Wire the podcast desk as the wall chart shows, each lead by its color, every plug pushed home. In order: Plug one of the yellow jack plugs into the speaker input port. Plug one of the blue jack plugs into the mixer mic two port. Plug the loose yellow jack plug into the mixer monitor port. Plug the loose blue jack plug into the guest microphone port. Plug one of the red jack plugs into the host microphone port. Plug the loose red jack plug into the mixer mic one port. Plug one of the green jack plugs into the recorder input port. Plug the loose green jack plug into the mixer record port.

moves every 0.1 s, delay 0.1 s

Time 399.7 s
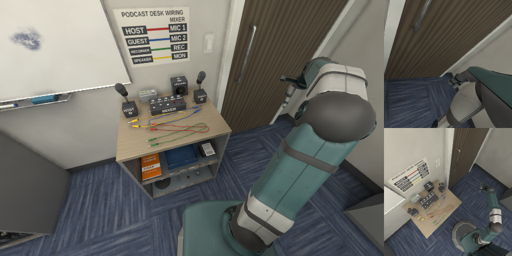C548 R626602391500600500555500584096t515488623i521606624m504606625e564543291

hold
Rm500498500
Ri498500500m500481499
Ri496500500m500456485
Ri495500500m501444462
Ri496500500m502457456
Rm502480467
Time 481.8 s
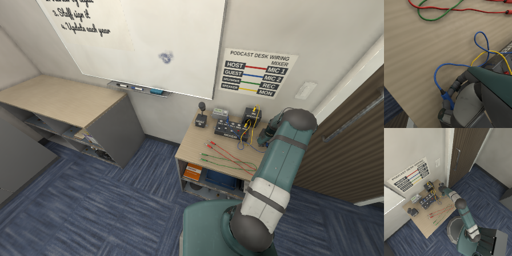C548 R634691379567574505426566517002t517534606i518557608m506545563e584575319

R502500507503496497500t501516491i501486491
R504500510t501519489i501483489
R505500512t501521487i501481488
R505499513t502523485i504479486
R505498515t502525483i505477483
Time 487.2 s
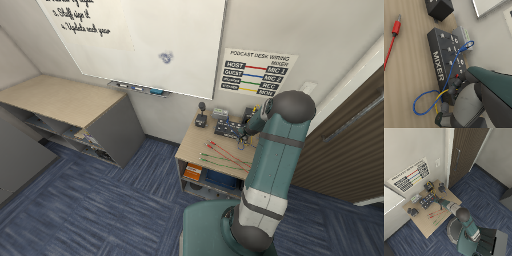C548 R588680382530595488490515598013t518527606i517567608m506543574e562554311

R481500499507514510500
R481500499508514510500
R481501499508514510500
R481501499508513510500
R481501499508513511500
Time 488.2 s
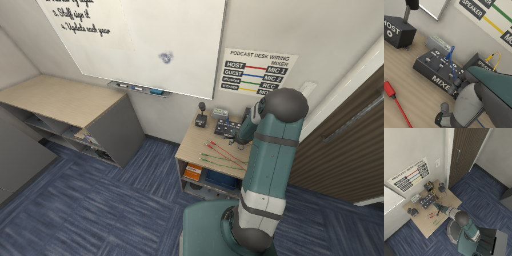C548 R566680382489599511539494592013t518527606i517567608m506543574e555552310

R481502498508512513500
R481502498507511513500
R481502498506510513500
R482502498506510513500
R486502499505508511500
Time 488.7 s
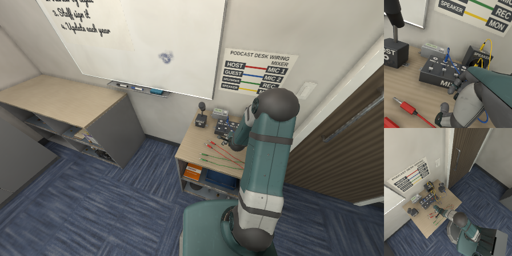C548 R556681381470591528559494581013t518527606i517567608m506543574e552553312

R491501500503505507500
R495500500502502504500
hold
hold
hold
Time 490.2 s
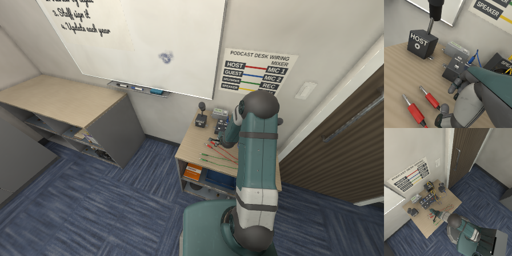C548 R544690386479597512534496594015t517526606i517569608m506543574e547559319

R492516504497489493500
R495519502498493496500
R497517501
R499512501
R500507500501502502500
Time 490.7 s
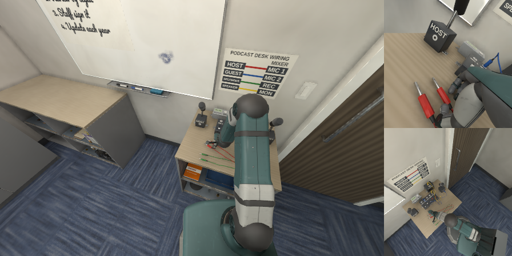C548 R541699387487599505520497598015t517526606i517569608m506543574e545565324

R500502500502505504500
R500501500503508506500
R500501500504510508500
R500501500504511509500t501500501
R500501500505512510500
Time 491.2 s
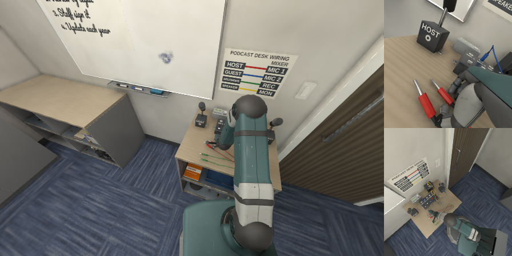C548 R540700388478597512532496595015t517525606i517569608m506543574e545567326

R500501500505512511500
R500501500505512511500
R500501500505511510500
R501502500505510510500
R501502500504508508500
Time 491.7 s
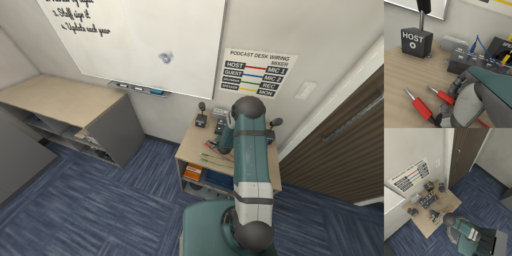C548 R539699388464590526552496585015t517525607i517569608m506543574e545569328

R500501500503505505500
hold
R501501500500501501500
hold
Rt499500500
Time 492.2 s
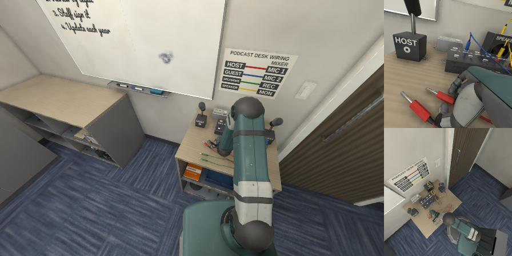C548 R539700388460586531558498582015t518526607i517569608m506543574e546570329

Rt499505500i500495500
R501502500t500505500
Ri501495500
Ri501495500
R500502501i500495500
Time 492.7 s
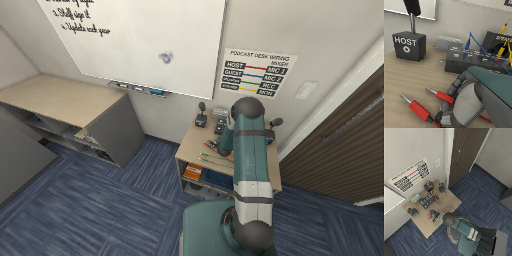C548 R539700388460586531558498582009t518529607i518564608m506543574e546571329

Rt499502500i500495500
Rt499503500i500495500
Rt499504500i501495500
Rt499502500i500497500
R500500500t500504498i501496497m500500499
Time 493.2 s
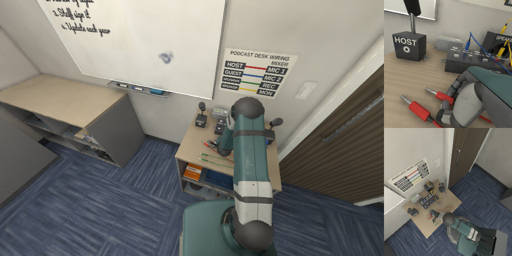C548 R539700389460586531558498582003t518532607i518558609m506543574e546571329

R500492500t500509495i502491494m500500497
R499482501500501501500t501511494i503489493
R497476505500504506500t500506497i501493496m500500497
R494476508498508510500t500503498i499495497m500500497
R491481511497510512500m500500497
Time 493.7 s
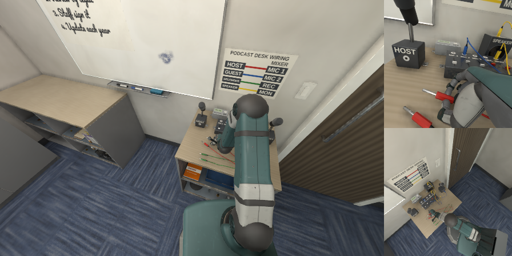C548 R538692390456584532562502579001t518534606i521557607m506543571e545566325

R490487512497511513500t501503498m500500497
R490490513497512514500m500500497
R490491512497512514500t501504498i501494497m500500497
R490490512497512513500t500503498m500500497
R490490512496512513500i501495498m500500497
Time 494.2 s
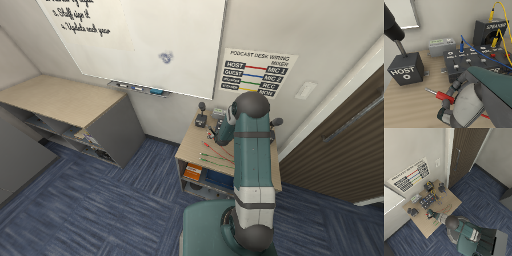C548 R532685396444573538574523564001t518534606i518557607m506543566e543561321

R489491512496512513500m500501498
R489492512496512513500t500504497i501494497m500501498
R489492512496513513500t500503498m500501499
R489492511496513513500t500504498m500501499
R488494510496513512500
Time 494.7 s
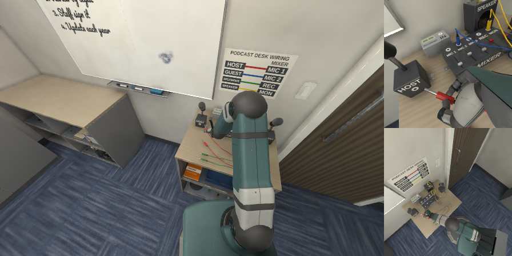C548 R526680403437561547577547543002t518534606i518558608m506544563e540560320

R488495510496513512500t501503498i501495497
R487497509495513512500
R486499508495513512500
R486502506495513512500
R485506504495513511500
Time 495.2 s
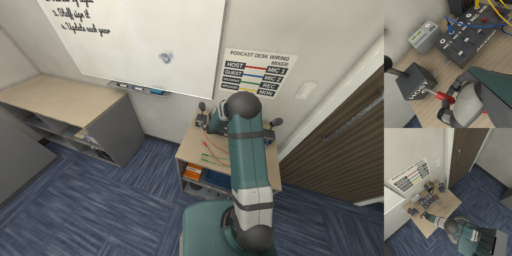C548 R519678409437551558572567519002t519534606i518558607m506545563e536560320

R484511503495513511500
R483516501495514511500
R484518502495514511500
R487517505495513509500
R493512511496509506500
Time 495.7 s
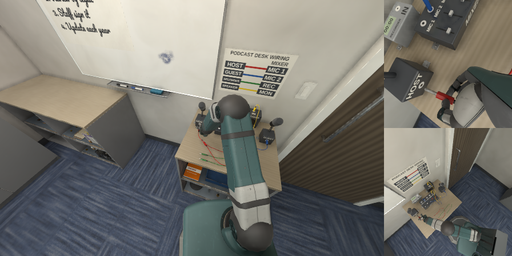C548 R511685411444545569558581495002t519534606i518558607m506545563e531565324

R499506515498506503500
R502502511
hold
R501500500500500500500
hold
hold
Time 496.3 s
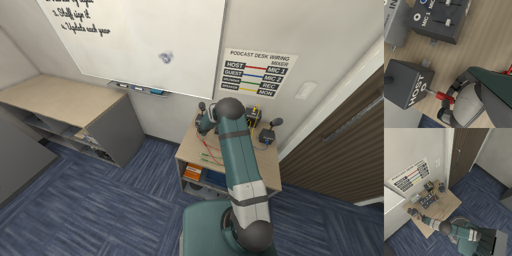C548 R510688415447545572554583488002t519534606i518558607m506545563e530570327

R499503503501503502500
R499506506502505504500
R499506506
R499505505
R500504503
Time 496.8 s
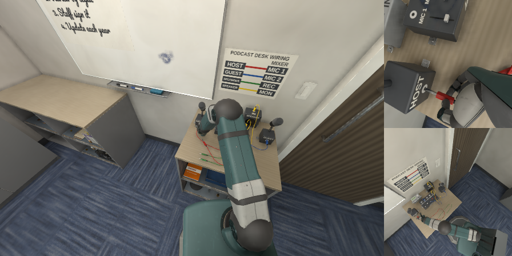C548 R510690418449542575551585487002t519534606i518558607m506545563e529572329

R500503503
R501501504
R501500504
R502500503
R502500503
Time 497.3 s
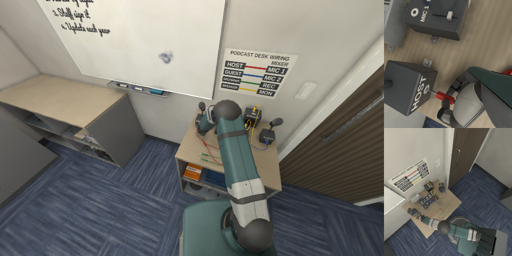C548 R510691420449542575551585487002t519534606i518558607m506545563e529574330

R501500502500500500500
hold
hold
R502499504500501500500t500507496i501492496
R504498508t500509495i502490495
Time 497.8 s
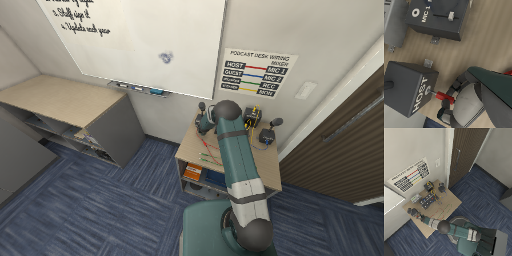C548 R511691420449542575551585487002t519534606i518558607m506545563e530575330

R504498510t500510494i502488494
R504498512t502513493i503485492
R504499513500500499500t502515492i504483491
R504499514t503518490i504481488
R504499516t505520488i505479485
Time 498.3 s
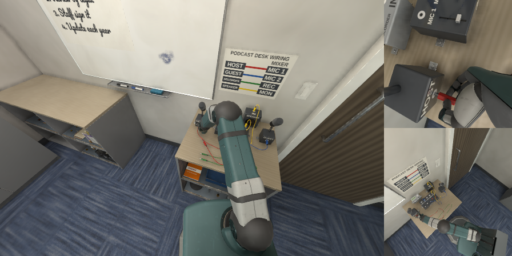C548 R513690425450543575552584486001t516535605i518558608m506545563e531577332

R504499514t505522486i506477483
R503498510t505523485i506476482
R503498510
hold
R503499509
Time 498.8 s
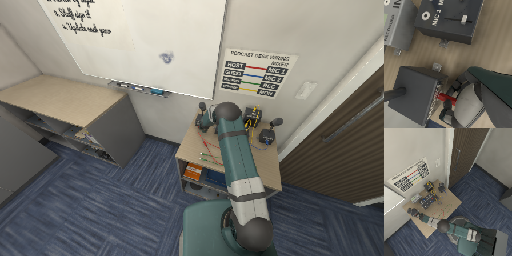C548 R514690428451543575552584485001t515535605i518558608m506545563e532578333

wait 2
R502499506
R500499503501499500500
R499499501
R499499498
R498499498500499500500
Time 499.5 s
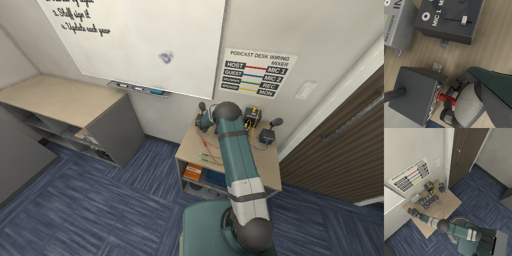C548 R513690427450543575552584486001t514535605i518558609m506545563e531578332

hold
hold
R499499499t504518489i505481486
R499499498t501507497i501492496
R503495491t500499500i500501500
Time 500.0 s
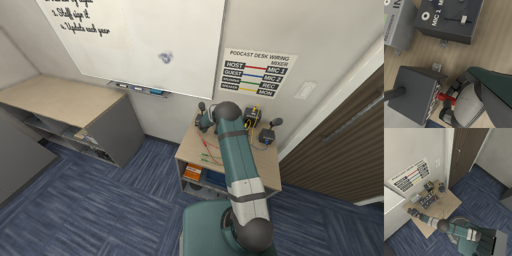C548 R513690426450543575552584486001t516535606i518558609m506545563e531577332

R508492482501499499500t499496501i499503500
R513490475502495496500t499494501i500505499
R515491475503490493500t500492501i499509499m500499505
R513495480504487491500t501496500i499507499m500499506
R510497483505486490500i500504499m500500506
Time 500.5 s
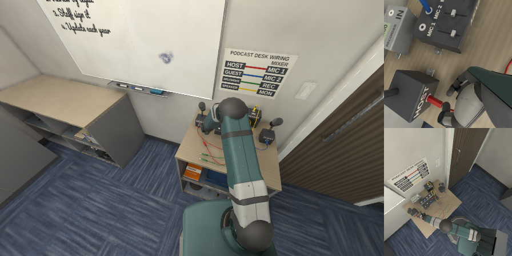C548 R517686417447544572558581493009t515529607i518563609m506545563e533570328

R509497485505485489500i500500499m500500506
R509497485505485489500t501500500m500500505
R509498485504486489500m500499505
R508498485504486488500
R508497486505486488500
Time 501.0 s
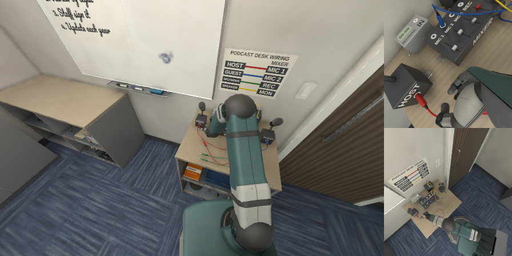C548 R522685408438550561572567517012t517528606i517566608m506544573e537565324

R508497486505486488500
R508497485504486488500
R508497485504486487500
R508497485504487487500
R507497486504487488500
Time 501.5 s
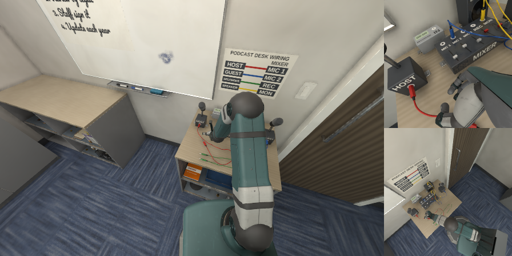C548 R526684399437560549577547542012t517528606i517566608m506543574e539561321

R507497486504487487500
R507498485503487487500
R507497485503487487500
R507497485504487487500
R506497486504488487500
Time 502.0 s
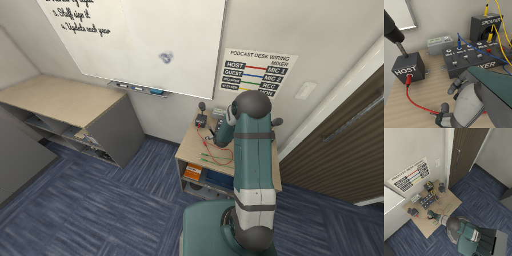C548 R531683391443572538573524564012t517528606i517566608m506543574e542558318

R506497486503488486500
R506497486503488486500
R505498486503489487500
R504498489502492490500
R503498493501494493500
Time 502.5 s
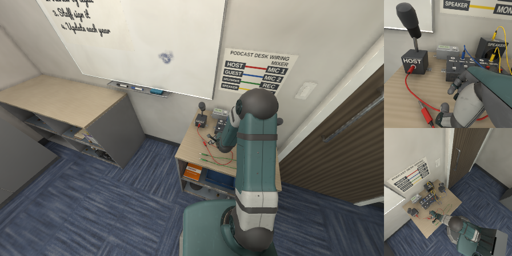C548 R535682383455583532560502580012t517528606i517566608m506543574e543555315

hold
R500500499500499499500
hold
hold
R493507503503501503500t500498500i500502500
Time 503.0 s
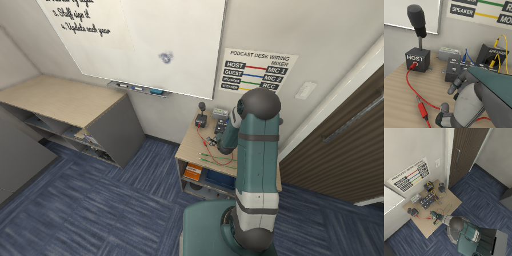C548 R536681381459586530556498583012t517528606i517566608m506543574e544554314

R486515505505502506500
R479523508506502509500
R475527509507502511500
R480528507506502509500
R488526504504501506500
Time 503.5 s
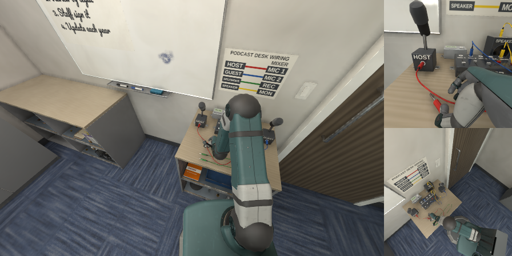C548 R526692385449576540559497581015t517526606i517568608m506543574e539565325

R494520502
R498514500
hold
hold
hold
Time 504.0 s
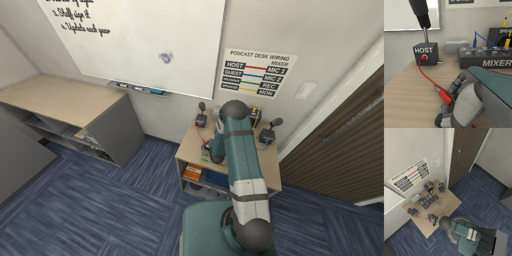C548 R523699386447573542560497580015t517526606i518568607m506543574e537576332

R500502500
Rt501505500i500496501
R500501499i500496501
R500500499i500496501
Rt500502500i499502500
hold
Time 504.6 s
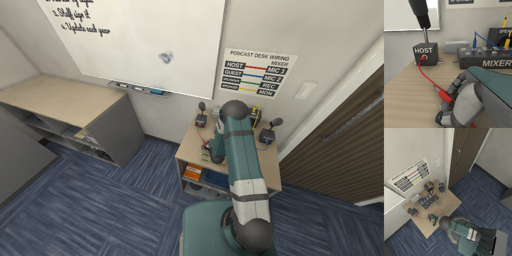C548 R523699386447573542560497580009t518530607i518565608m506543574e537576332

Rt499501500
Rt500501499i501495499m500500499
Rt500497500i500500501m500501500
Rt500501500i500496501
Rt500506498i500495499m500500499
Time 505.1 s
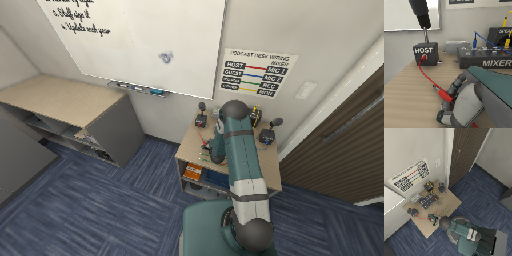C548 R523699386447573542560497580008t518531606i518565607m506543574e537576332

Rt499500500i500499501m500499500
R500501500t501504498i501495498m500500499
Rt501508496i502491496m500500497
Rt502511495i502489495m500500497
Rt501509496i501492496m500500497
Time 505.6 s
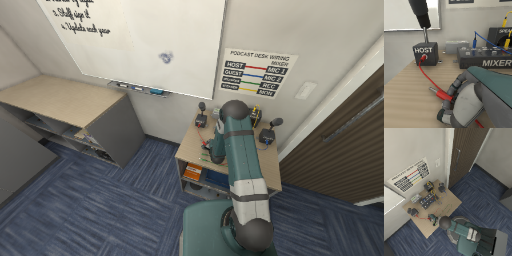C548 R523699386447573542560497580003t518534605i519560606m506544573e537576332

R500500500498498497500t500506498i500494498m500500497
R500500500496496494500t500503499i500496499m500500497
R500500500494494491500t499501500i500498500m500500497
R500500500493492490500m500500497
R499500501493491489500
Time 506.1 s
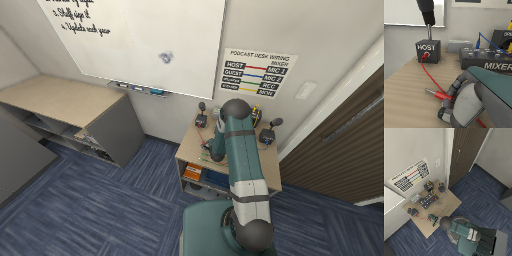C548 R524699385451580535555497584002t518535605i518560607m507544568e537573330

R499500501494491490500i500499500m500501500
R500501500496493492500t500500501m500500502
R500501500497495495500m500500503
hold
R500501500500499499500m500500502
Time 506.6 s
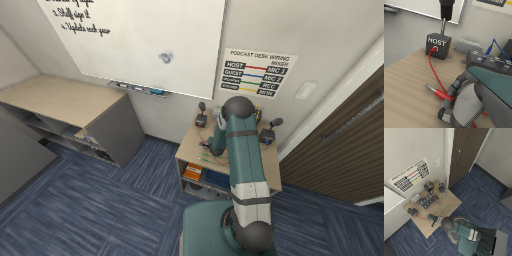C548 R524699385460589521542497591002t518534606i518560607m507544568e537569327

Rm500500502
Ri500500501m500500502
Rt500502499i500498500m500500502
Rt500507497i501494498m499500500
Rt501512494i502489495m500500498
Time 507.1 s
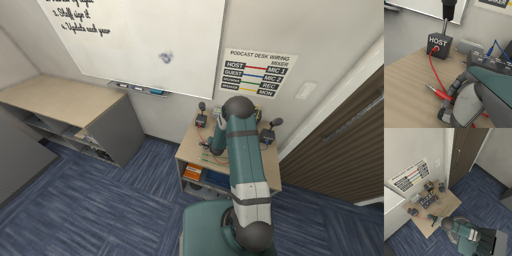C548 R524699385461590521541497591003t518534606i518560607m507544571e537569327

Rt501514493i502487493m500500497
Rm500500497
Rm500500497
Rm500500497
Ri503487493m500500497
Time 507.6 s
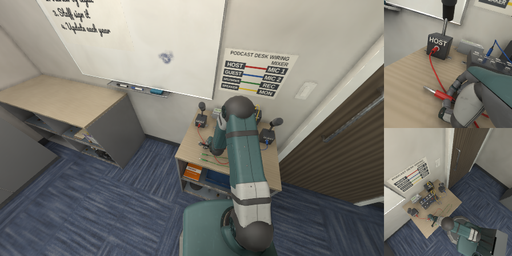C548 R524699385461590521541497591000t517536606i518559607m506544567e537569327

hold
Rm500501498
hold
hold
hold
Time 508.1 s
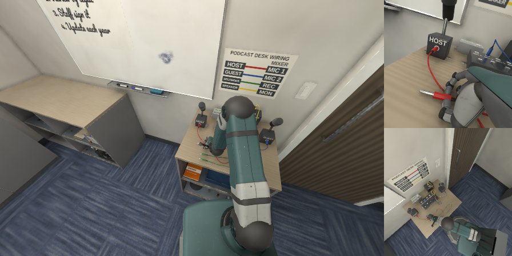C548 R524699385461590521541497591001t517536606i524559608m506545564e537569327

R500500500t502507495i497492495m500499503
R500498500t501498500i495500498m500498507
R500497501t501493501i495505500m500499507
R499497501t500492501i497507500m500500506
R499498499t500493501i498507501m500501505
